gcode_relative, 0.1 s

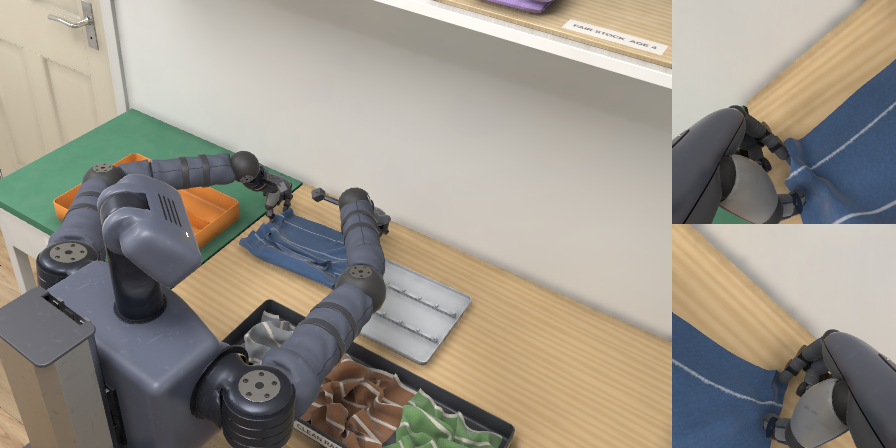R 744 46 16, 2 1 -100, 98 17 2, 21, tips 15 22 124, 15 72 126, 6 43 75, -10 40 67, -21 39 60. L 694 278 16, 2 0 -100, -100 -3 -2, 21, tips 15 -22 124, 15 -72 126, 7 -44 74, -10 -40 66, -21 -39 60. Camera -437 -707 1183, 64 45 -62, 61 -79 5

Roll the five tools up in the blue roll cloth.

T1 G91 G1 X0.0 Y0.0 Z0.0 A0.0 B0.0 C0.0 S20.1
T1 M100 (thumb) 0.5 2.2 0.5
T1 M100 (index) 0.6 -2.9 0.8
T2 G91 G1 X0.0 Y0.0 Z0.0 A0.0 B0.0 C0.0 S20.2
T2 M100 (thumb) 0.5 -2.7 -0.4
T2 M100 (index) 0.1 3.5 -0.5
